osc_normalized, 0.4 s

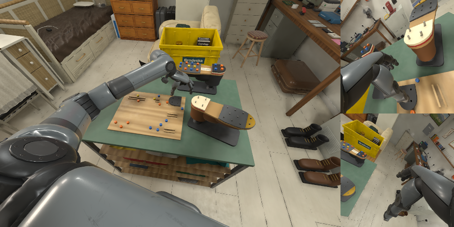R 505 -335 1282, 0 0 -100, 100 0 0, 96, tips 17 -13 122, 29 106 123, 6 107 125, -18 107 121. L 635 160 864, 1 0 -100, -54 84 0, 87, tips 17 5 124, 28 -98 124, 6 -98 125, -13 -40 67. Base. Head 21 53. Camera 119 27 1364, 57 22 -79, 36 -93 0

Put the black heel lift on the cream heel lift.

[0.000, 0.000, 0.000, 0.000, 0.000, 0.000, -1.00, 0.000, 0.000, 0.000, 0.000, 0.000, 0.000, 0.000, 0.000, 0.000, 0.000, 0.000, 0.000, 0.134, 0.226, -0.355, -0.011, 0.003, -0.486, -0.81, 0.000, 0.000, 0.000, 0.000, 0.000, 0.000, 0.000, 0.000, 0.000, 0.000, 0.000, 0.000, 0.000, 0.000, 0.000, 0.000, 0.000]
